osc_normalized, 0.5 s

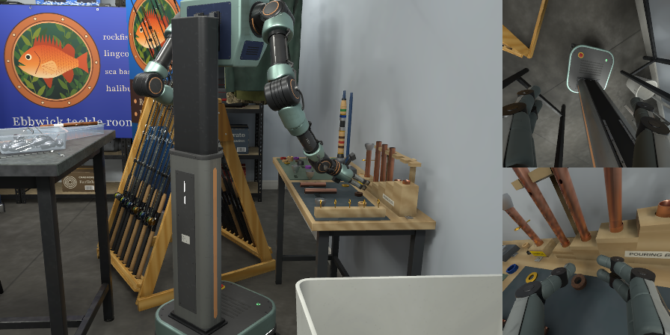R 313 -488 70, 85 -32 -43, -44 -86 -24, 31, tips 0 -24 146, 12 23 146, -12 23 147. L 145 191 115, -10 -20 -97, 15 -97 19, 126, tips 0 75 145, 12 -74 147, -12 -74 147. Base. Camera -1236 -1199 496, 75 62 -22, 64 -77 1

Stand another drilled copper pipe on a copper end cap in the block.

[-0.004, 0.227, -0.118, 0.350, 0.332, 0.223, 0.51, 0.000, 0.000, 0.000, 0.000, 0.000, 0.000, 0.000, 0.000, 0.000, 0.000, 0.000, 0.000, 0.000, 0.000, 0.000, -1.00, 0.000, 0.000, 0.000, 0.000, 0.000, 0.000, 0.000, 0.000, 0.000, 0.000, 0.000, 0.000]
